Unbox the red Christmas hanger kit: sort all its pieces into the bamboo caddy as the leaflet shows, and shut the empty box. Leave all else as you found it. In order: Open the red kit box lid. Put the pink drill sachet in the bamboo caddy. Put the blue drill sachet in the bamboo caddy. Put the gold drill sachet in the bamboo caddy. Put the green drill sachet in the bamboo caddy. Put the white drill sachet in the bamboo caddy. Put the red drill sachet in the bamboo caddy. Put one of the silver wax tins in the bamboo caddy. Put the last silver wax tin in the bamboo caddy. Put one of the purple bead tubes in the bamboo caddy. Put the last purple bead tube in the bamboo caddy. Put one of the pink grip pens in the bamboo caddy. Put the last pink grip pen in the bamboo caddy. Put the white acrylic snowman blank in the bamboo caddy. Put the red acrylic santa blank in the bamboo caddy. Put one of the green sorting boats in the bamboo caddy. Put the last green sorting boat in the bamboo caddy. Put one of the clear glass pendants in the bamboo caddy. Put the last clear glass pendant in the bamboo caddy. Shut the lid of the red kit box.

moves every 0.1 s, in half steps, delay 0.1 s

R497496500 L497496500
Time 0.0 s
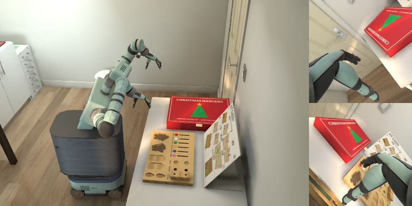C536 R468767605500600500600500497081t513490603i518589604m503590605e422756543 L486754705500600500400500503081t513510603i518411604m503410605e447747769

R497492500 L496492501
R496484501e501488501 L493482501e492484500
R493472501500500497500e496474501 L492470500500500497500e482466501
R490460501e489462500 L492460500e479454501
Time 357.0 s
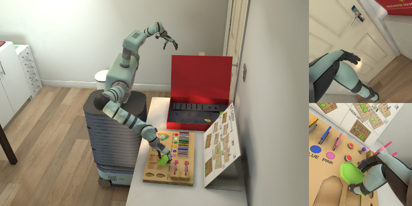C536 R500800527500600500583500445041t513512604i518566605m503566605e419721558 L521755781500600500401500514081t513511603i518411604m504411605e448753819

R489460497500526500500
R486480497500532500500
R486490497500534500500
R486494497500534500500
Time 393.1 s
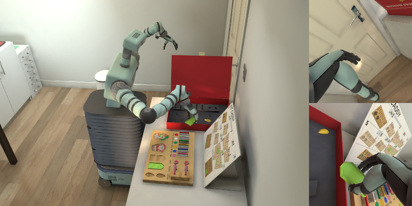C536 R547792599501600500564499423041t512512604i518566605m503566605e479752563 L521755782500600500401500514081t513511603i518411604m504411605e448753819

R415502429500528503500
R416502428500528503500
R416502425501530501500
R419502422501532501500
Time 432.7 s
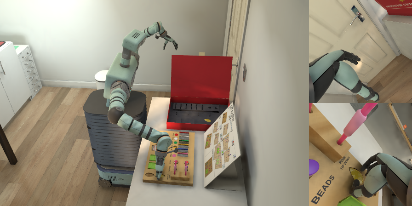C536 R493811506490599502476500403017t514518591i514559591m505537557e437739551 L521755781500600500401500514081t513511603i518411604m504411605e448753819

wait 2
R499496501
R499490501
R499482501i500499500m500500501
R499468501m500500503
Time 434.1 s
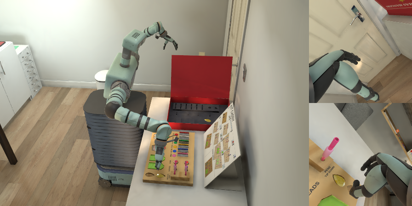C536 R493791506490599502476500403018t514518591i514560591m505536562e433731553 L521755782500600500401500514081t513511603i518411604m504411605e448753819

hold
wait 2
R496492501500500497500 L496494501
R496478501e496488499 L496478501e489472500
R496460501e494480497 L493460501500500497500e480442502
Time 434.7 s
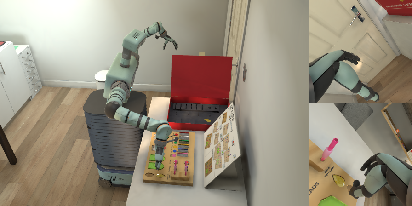C536 R493791506491600502476500403018t514518591i514560591m505536562e433730553 L521755781500600500401500514081t513511603i518411604m504411605e448752819

R496450501e494478494 L493450501e480432502
R496452501e497482494 L496452501e487434501
R499462499e500488494 L500462500e494442500
R503476500e503496494 L504476499500500503500e496454501
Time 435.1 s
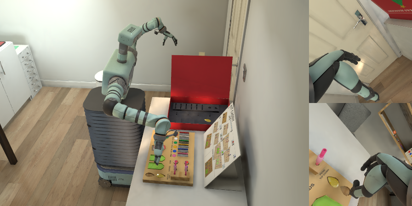C536 R492781506491600502476500403018t514518591i514560591m505536562e431725552 L520745782501600500401501514081t513511603i518411604m504411605e443739820

R503494500 L506492500e499476501
hold
hold
R499494501500500500500
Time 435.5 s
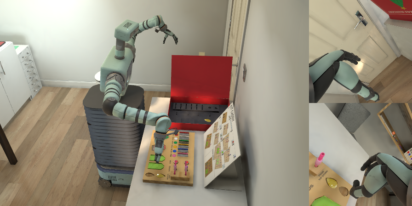C536 R493779506491600503476500403018t514518591i514560591m505536562e431724551 L521743781499600500401499514081t513511603i518411604m504411605e443733820

hold
hold
hold
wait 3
R507488516500490500500t500498500i500502501
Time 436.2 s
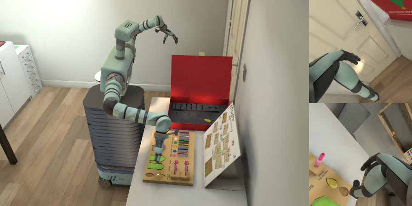C536 R493779506491600503476500403018t514518591i514560591m505536562e432724551 L521743781500600500401500514081t513511603i518411604m504411605e443733820

R519480531500480500500
R528484546500472500500i500502500
R533492554499466499500
R537496556500464497500
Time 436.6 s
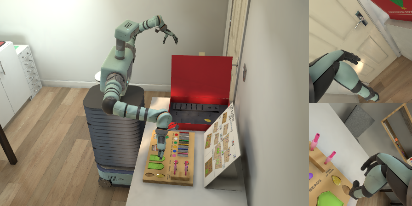C536 R497776512490600501489500401020t514516591i514562592m505536562e431722552 L521742781500600500401500514081t513511603i518411604m504411605e443733820

R537498556501464499500
R537498556501462499500
R537500556501462499500
R537502556501464499500
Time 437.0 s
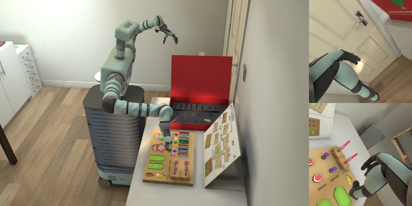C536 R506776524491600498518499402021t514516591i514563591m505536562e431722552 L521743781500600500401500514081t513511603i518411604m504411605e443733820

R537500556503464497500
R537502556503464497500
R536502557501462499500
R537502556501462499500
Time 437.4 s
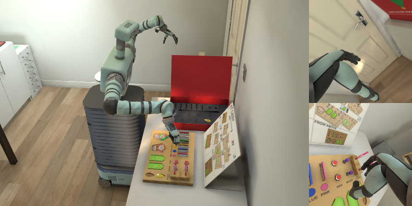C536 R515777536493600497544500410021t514516591i514563591m505536562e433725551 L521743781500600500401500514081t513511603i518411604m504411605e443733820

R537502556501464499500
R537504556501464499500
R537504556503464497500
R537502556503464497500
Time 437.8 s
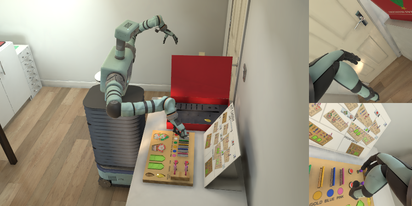C536 R522778547494600495566500424021t514516591i514563591m505536562e437730551 L521743781500600500401500514081t513511603i518411604m504411605e443733820

R536504554501462499500
R536504554501462499500
R537504556501464499500
R537506556501464499500
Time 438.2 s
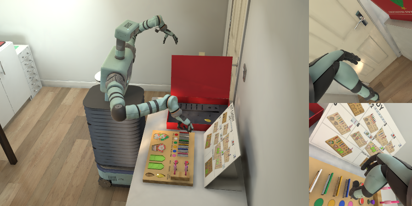C536 R533780561497600495586501449021t514516591i514563591m505536562e442736551 L521743781500600500401500514081t513511603i518411604m504411605e443733820

R537506556501462499500
R536506554501462499500
R536504554503464497500
R536506554503464500500
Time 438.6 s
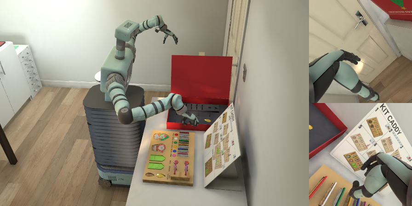C536 R542782574498600495597501476021t514516591i514563591m505536562e450744553 L521743782500600500401500514081t513511603i518411604m504411605e443733820

R537506556503464500500
R537506556501464499500
R537506556501462499500
R537508556501462499500
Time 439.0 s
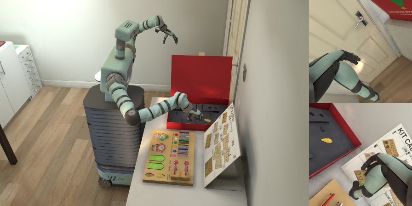C536 R550784586499600496600501504021t514516591i514563591m505536562e460750557 L521743782500600500401500514081t513511603i518411604m504411605e443733820

R536508554503464500500
R536506554503464500500
R536508554501464499500
R536510554501464499500
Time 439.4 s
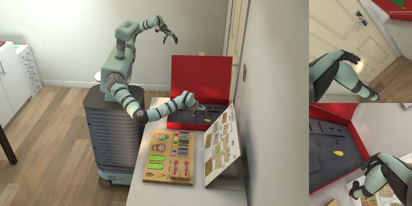C536 R559786599500600498594501533021t514516591i514563591m505536562e471755564 L521743782500600500401500514081t513511603i518411604m504411605e443733820

R539510554501464499500
R539510554500462500500
R536510554501462501500
R536510554503464500500
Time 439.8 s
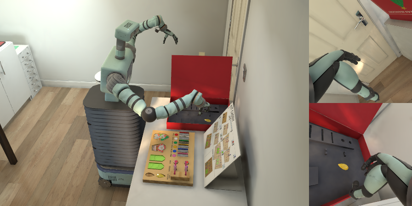C536 R568789611500600499581501558021t514516591i514563591m505536562e482758575 L521743782500600500401500514081t513511603i518411604m504411605e443733820

R536512552501466499500
R526522539500474497500
R512530524499484499500
R504520510500492500500
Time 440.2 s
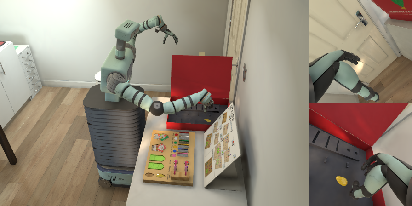C536 R576794622500600500564500577021t514516591i514563591m505536562e492758589 L521743782500600500401500514081t513511603i518411604m504411605e443733820

hold
hold
hold
hold
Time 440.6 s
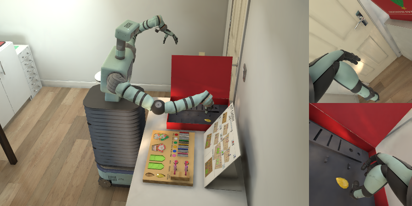C536 R577797624499600500561500579021t514516591i514563591m505536562e494759592 L521743782500600500401500514081t513511603i518411604m504411605e443733820

hold
hold
R497496497
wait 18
R497516497500504500500
R497534497500506497500
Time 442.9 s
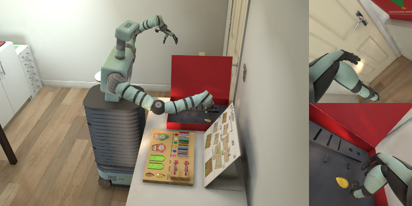C536 R577797624499600500561501579021t514516591i514563591m505536562e494759592 L521743782500600500401500514081t513511603i518411604m504411605e443733820

R497542497500506497500
R497546497500504500500
R496546499500502500500
R496544499
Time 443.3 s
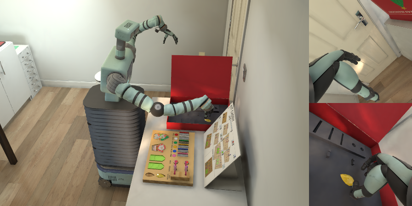C536 R577805623500600500564500577021t514516591i514563591m505536562e492764592 L521743782500600500401500514081t513511603i518411604m504411605e443733820

R497540497
R497534500
R497516500
hold
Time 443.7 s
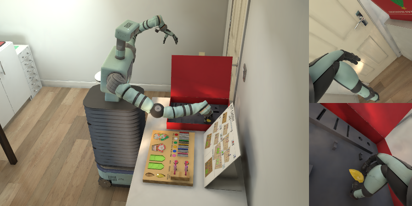C536 R577816623500600500565500576021t514516591i514563591m505536562e492767595 L521743782500600500401500514081t513511603i518411604m504411605e443733820

hold
Rt500503500i500497500
Rt500505500i500495500
hold
Ri501495500
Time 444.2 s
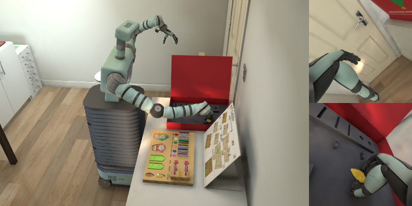C536 R577816623500600500565500576016t514519591i514559591m505536562e492768595 L521743782500600500401500514081t513511603i518411604m504411605e443733820

Ri501495500
Rt501502500i501495500
Rt500499500i500499500
R497498497t500502499i500498499m500500499
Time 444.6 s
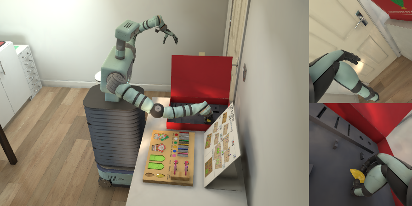C536 R577816623500600500565500576012t514521591i515555592m505536562e492768595 L521743782500600500401500514081t513511603i518411604m504411605e443733820

Ri500498498m500500497
Rt500505498i500496498
R497498500m500500497
Rm500500497
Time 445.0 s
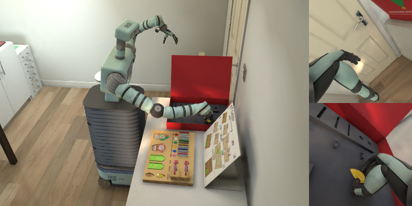C536 R577816623500600500565500576011t514522590i515555591m505537560e492768595 L521743782500600500401500514081t513511603i518411604m504411605e443733820

hold
Rm500500497
hold
R497492497
R497470497
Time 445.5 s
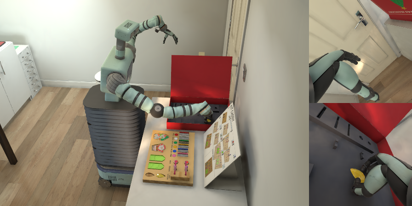C536 R577816623500600500565500576010t514523590i514555591m505537555e492768595 L521743782500600500401500514081t513511603i518411604m504411605e443733820

R496440499
R493414496500504500500
R486406486500510500500
R469426466500522500500
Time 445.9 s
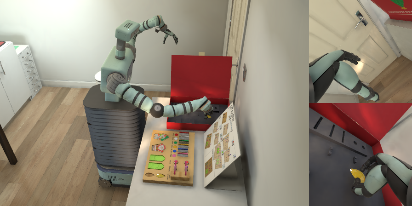C536 R577805623500600499566500575010t514523590i514555591m505537555e491764591 L521743782500600500401500514081t513511603i518411604m504411605e443733820

R456454448501532501500
R449476441503536500500
R449488441500536500500
R450494443500536500500
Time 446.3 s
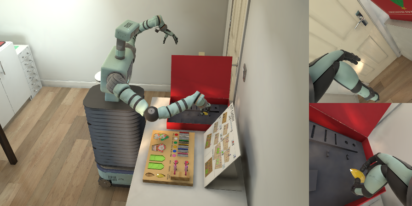C536 R568793613501600499581500559010t514523590i514555591m505537555e482761576 L521743782500600500401500514081t513511603i518411604m504411605e443733820

R450494443501538501500
R450494443501538501500
R450496443501536501500
R449496441500536500500
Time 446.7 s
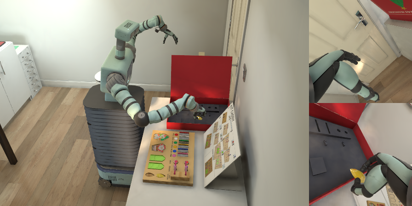C536 R559792602501600499593500537010t514523590i514555591m505537555e468759564 L521743782500600500401500514081t513511603i518411604m504411605e443733820

R450496443500536500500
R450496443501538501500
R450498443500538503500
R450498443499536501500
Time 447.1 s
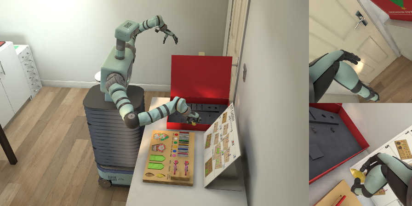C536 R548792589501600500600499509010t514523590i514555591m505537555e455754556 L521743782500600500401500514081t513511603i518411604m504411605e443733820

R450498443500536500500
R450498443500538500500
R450498443500538500500
R450498443499538501500
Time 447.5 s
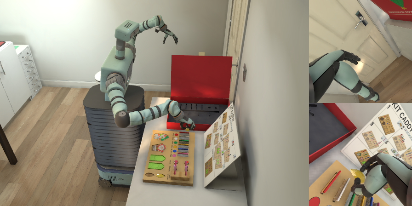C536 R536792575500600500597500477010t514523590i514555591m505537555e443747552 L521743782500600500401500514081t513511603i518411604m504411605e443733820

R449500444499536501500t500501500i501495499m500501499
R449498444500536500500
R450498443500538500500
R450500443500538500500
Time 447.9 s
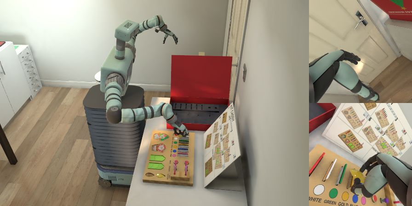C536 R525793562500600499587499450011t514523591i515554592m505537554e434737550 L521743781500600500401500514081t513511603i518411604m504411605e443733820

R450500443499538501500
R450500443499538501500
R450500443500536500500
R449500444500536500500
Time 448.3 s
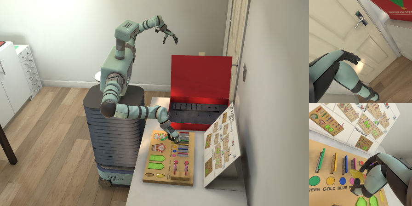C536 R514793549500600499568499427011t514522591i515554592m505538554e428726551 L521743781500600500401500514081t513511603i518411604m504411605e443733820

R449500444499538501500
R450502443499538501500
R450502443500538500500
R449502444500536500500
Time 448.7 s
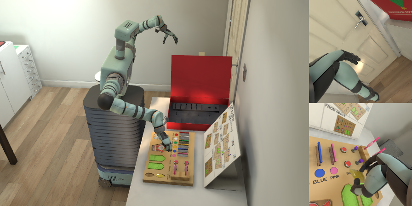C536 R503794536500600499544499410011t514522591i515554592m505538554e425716553 L521743782500600500401500514081t513511603i518411604m504411605e443733820

R449502444500536500500
R450502443499538501500
R450504443499538501500
R449506444500538500500
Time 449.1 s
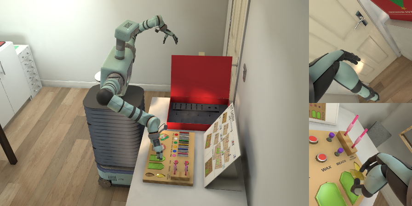C536 R492795523500600500517500401011t514522591i515554592m505538554e425711555 L521742782500600500401500514081t513511603i518411604m504411605e443733820

R449512444500536500500
R453530445499534501500
R460544455499528501500
R476550476500518500500
